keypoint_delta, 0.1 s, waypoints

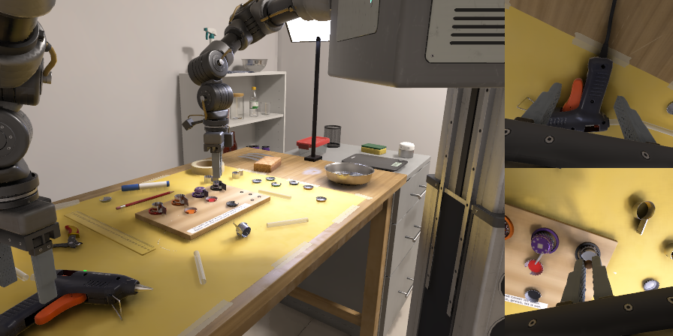R -98 297 979, 0 100 0, 10 0 100, 11. L -310 292 437, 0 100 0, -90 0 44, 75. Base. Camera 357, 0 28 96, 100 0 0

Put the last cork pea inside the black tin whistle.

R499512500501500504500500495 L500500500 B501500500
